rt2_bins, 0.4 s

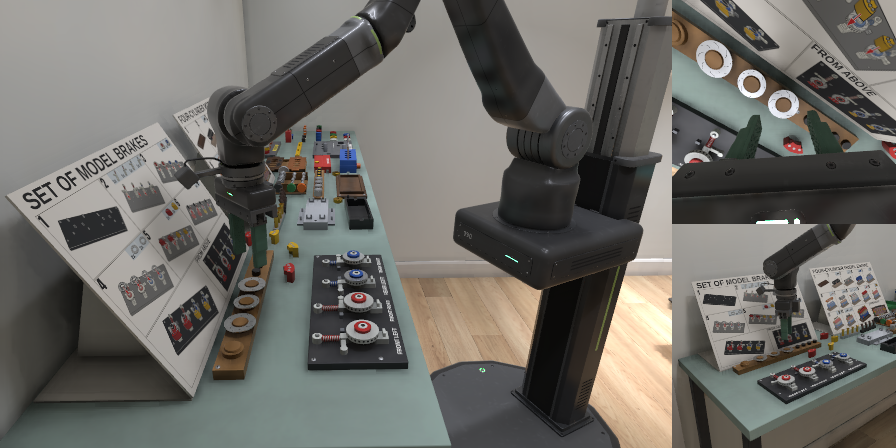R 671 -38 84, 0 0 -100, 27 -96 0, 54. Base. Camera 825 612 405, -40 -83 -38, -90 43 0

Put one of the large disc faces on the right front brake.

0 128 129 99 128 128 128 131 128 128 128
